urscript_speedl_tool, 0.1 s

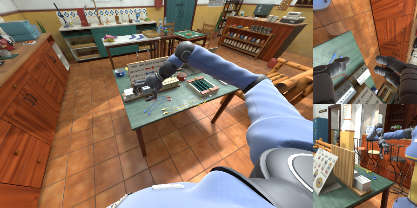R -100 452 513, -64 77 5, -77 -64 4, 67, tips 0 -53 177, 15 36 165, -15 36 165. Base. Camera 705, 0 72 69, 100 0 0

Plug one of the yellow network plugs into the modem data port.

speedl(in_tool([-0.014, -0.096, 0.010, 0.24, -0.03, -0.85]), a=5)
rq_move(174)
set_thumb([0.000, 0.045, -0.055])
set_index([0.000, -0.033, 0.001])
set_middle([0.000, -0.033, 0.001])
set_base([0.000, 0.000, 0.00])
